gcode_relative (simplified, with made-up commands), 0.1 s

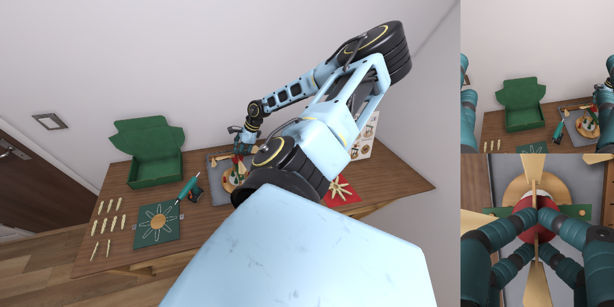R 266 -506 273, 23 18 -96, 62 -78 1, 0, tips 19 -6 130, 19 7 131, -19 7 131, -19 -9 131. L 349 135 830, 47 -88 -7, -88 -47 -1, 112, tips 19 66 131, 19 -66 131, -19 -66 131, -19 66 131. Base. Head -63 49. Camera 88 -70 799, 30 -58 -76, -89 -46 0

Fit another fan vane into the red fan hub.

T1 G91 G1 X-0.3 Y-0.5 Z-0.6 A0.0 B-0.1 C0.0 S0.0
